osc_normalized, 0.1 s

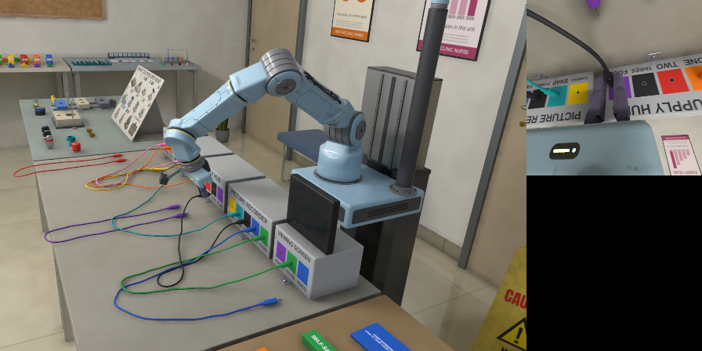R 538 -45 71, -34 0 -94, 2 -100 -1, 11. Base. Camera 1020 1116 630, -48 -80 -37, -87 49 7

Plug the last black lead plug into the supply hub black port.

[-0.018, -0.091, -0.012, 0.000, 0.000, 0.000, 1.00, 0.000, 0.000, 0.000]
